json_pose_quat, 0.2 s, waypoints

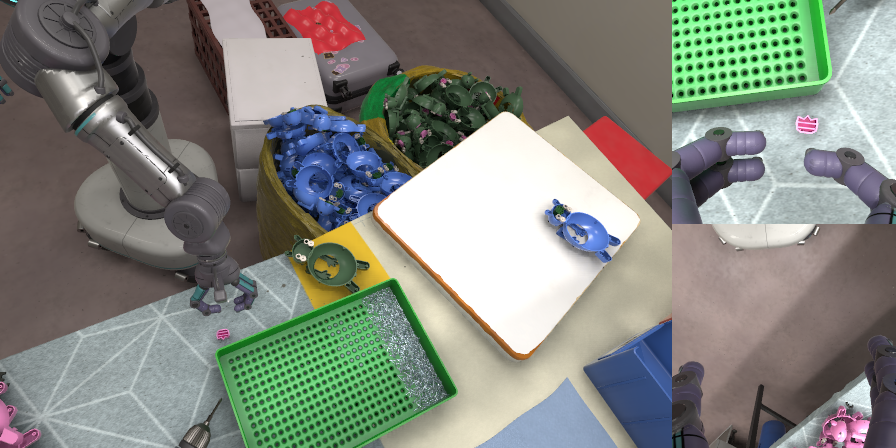R 270 55 244, 0 0 -100, 0 100 0, 83, tips 0 -50 96, 8 49 97, -8 49 97. L 379 448 76, 35 33 -88, 54 -84 -10, 17, tips 0 15 82, 8 -14 83, -8 -14 83. Camera 542 572 689, -50 -4 -86, -32 94 14
{"right": {"position": [0.270, 0.055, 0.244], "rotation": [0.000, -0.001, 1.000, 0.000], "gripper": 0.083, "thumb": [0.000, -0.050, 0.096], "index": [0.008, 0.049, 0.097], "middle": [-0.008, 0.049, 0.097]}, "left": {"position": [0.379, 0.448, 0.076], "rotation": [0.116, -0.932, -0.262, -0.221], "gripper": 0.017, "thumb": [0.000, 0.015, 0.082], "index": [0.008, -0.014, 0.083], "middle": [-0.008, -0.014, 0.083]}}

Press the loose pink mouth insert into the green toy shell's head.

{"right": {"position": [0.270, 0.055, 0.245]}, "left": {"position": [0.398, 0.448, 0.040], "rotation": [0.121, -0.917, -0.285, -0.252], "gripper": 0.027, "thumb": [0.000, 0.020, 0.084], "index": [0.008, -0.019, 0.085], "middle": [-0.008, -0.019, 0.085]}}
